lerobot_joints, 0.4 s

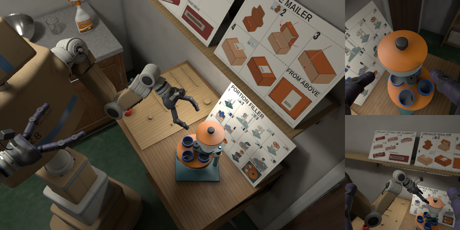R joints 80 41 -26 138 -53 4 -149, 283 -26 669, 18 98 -7, 98 -17 1, 126, tips 0 -74 146, 0 74 147. L joints 28 -1 10 123 6 -103 74, 509 335 374, 74 2 -67, 1 -100 -2, 80, tips 0 48 146, 0 -48 147. Torso joints 746. Base. Camera 734 -254 1289, -27 51 -82, 89 46 0
{"right_j1.pos": 80.0, "right_j2.pos": 40.7, "right_j3.pos": -26.4, "right_j4.pos": 138.5, "right_j5.pos": -52.6, "right_j6.pos": 4.0, "right_j7.pos": -148.6, "right_grip.pos": 100, "right_thumb_x.pos": 0.0, "right_thumb_y.pos": -74.4, "right_thumb_z.pos": 146.1, "right_index_x.pos": 0.0, "right_index_y.pos": 73.6, "right_index_z.pos": 146.7, "left_j1.pos": 27.9, "left_j2.pos": -1.4, "left_j3.pos": 10.4, "left_j4.pos": 123.4, "left_j5.pos": 5.6, "left_j6.pos": -103.3, "left_j7.pos": 73.6, "left_grip.pos": 63, "left_thumb_x.pos": 0.0, "left_thumb_y.pos": 48.1, "left_thumb_z.pos": 145.9, "left_index_x.pos": 0.0, "left_index_y.pos": -48.1, "left_index_z.pos": 146.7, "t1.pos": 746.2, "forward.pos": 0.0, "left.pos": 0.0, "turn_left.pos": 0.0}

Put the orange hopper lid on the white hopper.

{"right_j1.pos": 80.1, "right_j2.pos": 40.6, "right_j3.pos": -26.5, "right_j4.pos": 138.1, "right_j5.pos": -52.6, "right_j6.pos": 4.1, "right_j7.pos": -148.8, "right_grip.pos": 100, "right_thumb_x.pos": 0.0, "right_thumb_y.pos": -74.4, "right_thumb_z.pos": 146.1, "right_index_x.pos": 0.0, "right_index_y.pos": 73.6, "right_index_z.pos": 146.8, "left_j1.pos": 21.5, "left_j2.pos": -5.0, "left_j3.pos": 13.5, "left_j4.pos": 135.7, "left_j5.pos": 5.0, "left_j6.pos": -106.2, "left_j7.pos": 70.5, "left_grip.pos": 63, "left_thumb_x.pos": 0.0, "left_thumb_y.pos": 48.8, "left_thumb_z.pos": 145.7, "left_index_x.pos": 0.0, "left_index_y.pos": -48.6, "left_index_z.pos": 146.7, "t1.pos": 745.3, "forward.pos": 0.1, "left.pos": 0.0, "turn_left.pos": 0.0}
